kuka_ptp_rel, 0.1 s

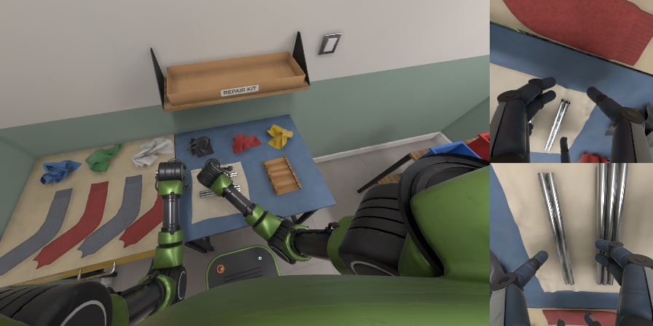R joints -37 7 97 -31 -69 -136, 514 29 820, 11 0 -99, -99 8 -11, 71, tips 0 -45 145, 12 44 147, -12 44 146. L joints -9 0 110 -15 -69 -159, 530 181 842, 6 0 -100, 98 21 6, 46, tips 0 32 146, 12 -31 147, -12 -31 146. Torso joints 613. Base. Camera 100 -15 1604, 51 -12 -85, -23 -97 0

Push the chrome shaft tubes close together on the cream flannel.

R: PTP_REL {A1 0.35, A2 0.43, A3 -0.33, A4 0.67, A5 -0.81, A6 -0.44}
R: GRIP(71.4)
L: GRIP(46.0)
